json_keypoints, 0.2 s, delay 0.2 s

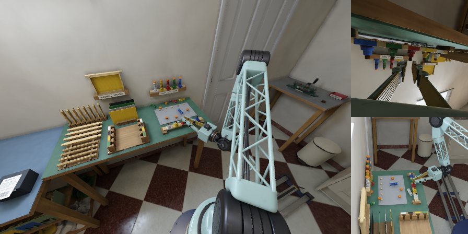R 676 -152 81, 91 42 0, -42 91 1, 19. Camera 58 179 710, 70 -28 -66, -37 -93 0
{"arm": {"points": [567.6, -202.5, 81.5, 684.5, -169.2, 81.0, 668.0, -134.0, 81.2]}}

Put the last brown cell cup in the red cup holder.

{"arm": {"points": [575.1, -198.7, 122.1, 684.1, -158.8, 90.4, 675.7, -140.6, 90.4]}}
